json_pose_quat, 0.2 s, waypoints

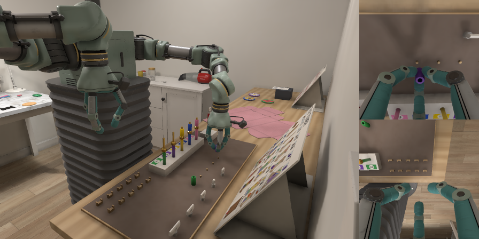R 387 -294 1058, 1 0 -100, -50 -87 0, 35, tips 0 -26 146, 22 13 146, -23 13 146. L 540 103 862, 0 -1 -100, 50 -87 1, 10, tips 0 14 146, 10 -6 147, -12 -6 146. Base. Camera 846 -640 1274, -51 78 -35, 84 54 0
{"right": {"position": [0.387, -0.294, 1.058], "rotation": [0.000, -0.966, 0.258, -0.004], "gripper": 0.035, "thumb": [0.000, -0.026, 0.146], "index": [0.022, 0.013, 0.146], "middle": [-0.023, 0.013, 0.146]}, "left": {"position": [0.540, 0.103, 0.862], "rotation": [0.005, 0.966, 0.259, -0.001], "gripper": 0.010, "thumb": [0.000, 0.014, 0.146], "index": [0.010, -0.006, 0.147], "middle": [-0.012, -0.006, 0.146]}, "base": [0.000, 0.000, 0.000]}

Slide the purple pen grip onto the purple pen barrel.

{"right": {"position": [0.387, -0.295, 1.058], "thumb": [0.000, -0.025, 0.146], "middle": [-0.022, 0.012, 0.147]}, "left": {"position": [0.517, 0.080, 0.913], "rotation": [0.004, 0.966, 0.260, -0.002], "gripper": 0.000, "thumb": [0.000, 0.006, 0.142], "index": [-0.002, 0.000, 0.140], "middle": [-0.002, -0.001, 0.140]}}
